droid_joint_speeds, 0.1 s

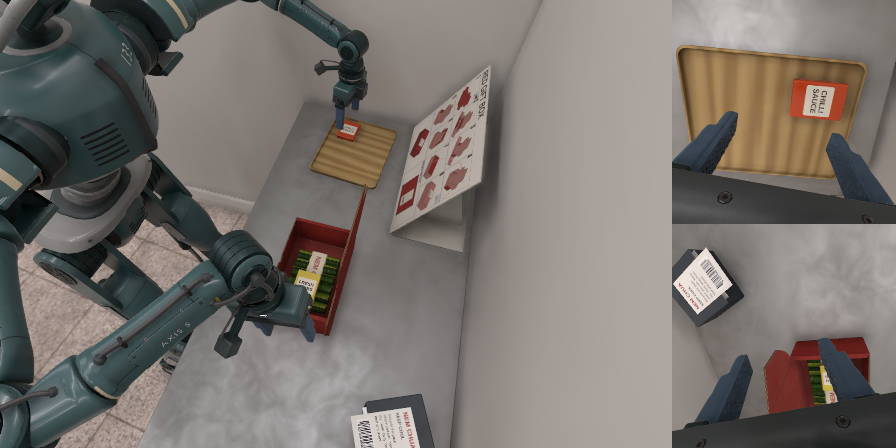R joints 75 50 -70 110 72 -93 -37, 485 -215 997, 25 1 -97, -97 -5 -25, 64. L joints 62 78 -79 91 85 -72 1, 410 476 861, 1 -2 -100, 21 98 -1, 85. Torso joints 419. Base. Camera 595 -441 1658, -12 56 -82, 96 27 5

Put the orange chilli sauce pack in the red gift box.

[0.00, 0.00, 0.00, 0.00, 0.00, 0.00, 0.00, 0.42, -0.23, -0.08, -0.06, -0.50, 0.07, 0.32, -0.05, 0.22, 0.000, 0.000, 0.000, 0.00]
